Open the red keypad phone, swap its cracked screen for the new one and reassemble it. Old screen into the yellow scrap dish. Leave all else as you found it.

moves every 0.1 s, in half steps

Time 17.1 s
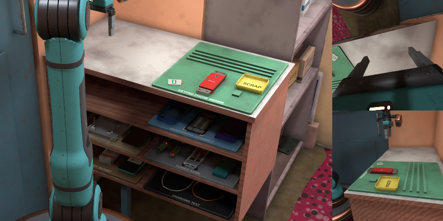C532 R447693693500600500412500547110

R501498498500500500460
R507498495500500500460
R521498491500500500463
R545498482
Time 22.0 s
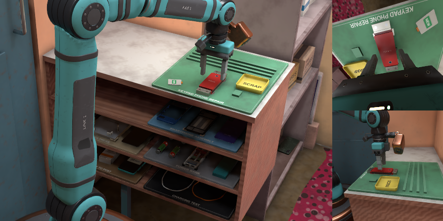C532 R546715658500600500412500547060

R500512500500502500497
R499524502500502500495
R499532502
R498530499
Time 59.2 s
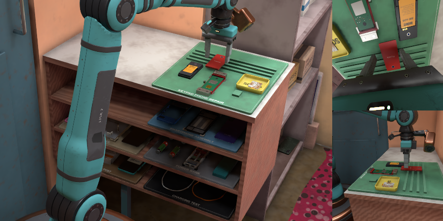C532 R553715692499600500412500548065

R508506542501500498500
R505504524
hold
hold
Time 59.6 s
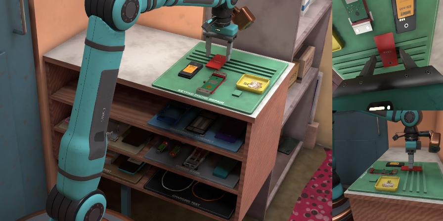C532 R554717696500600500412500548065

hold
hold
R498508499500500500493
R500518500
R500522500
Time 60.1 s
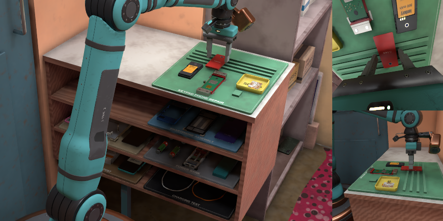C532 R554718696500600500412500548058

R500520500
R498512499
hold
hold
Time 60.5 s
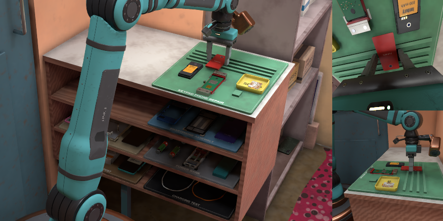C532 R554721696500600500412500548058

R498498499500500500496
hold
R498496499500500500491
hold
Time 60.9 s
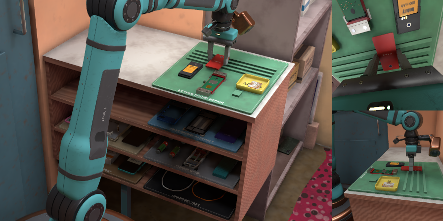C532 R554721696500600500412500548049

R498494499
R498484499
R495472497500500500494
R483464490
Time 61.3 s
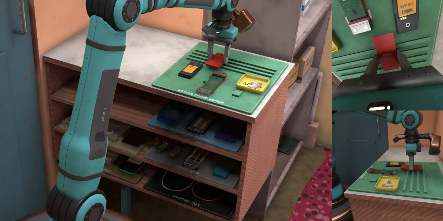C532 R554718696500600500412500548049

R466464478501500503500
R442472465
R421480453500500504500
R411490447500500504500
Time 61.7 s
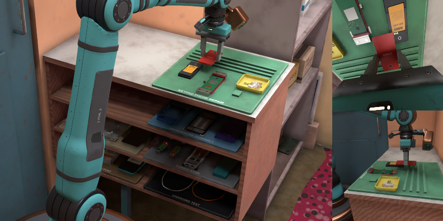C532 R545714691498600500412498548049

R410498444500500507500
R420508450
R432512459
R451514472
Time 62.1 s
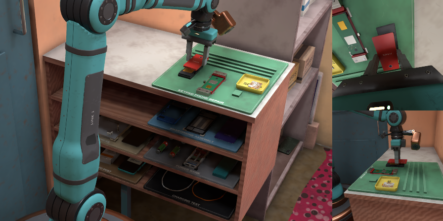C532 R533716683496600500412496548049

R469514482499500502500
R485510489
hold
hold
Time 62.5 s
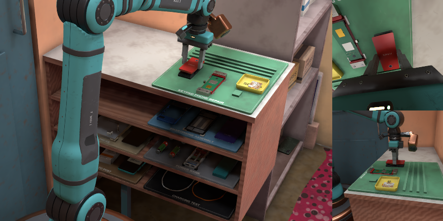C532 R530718682495600500412496548049

hold
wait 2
R498504499
R497508498
R493510496
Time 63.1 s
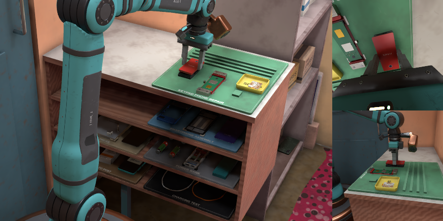C532 R530719682495600500412496548049

R490506497
R490502497502500497500
R494502499501500494490
R498506499500500491500
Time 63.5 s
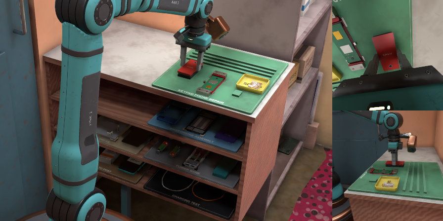C532 R529720681497600500412497548049

R500510500500500493500
R500510500499500495500
hold
hold
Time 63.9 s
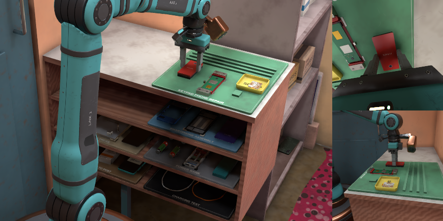C532 R529720681500600500412500548049

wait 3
R500512500
R499522497
R501530498
R498538499
hold
R498538499
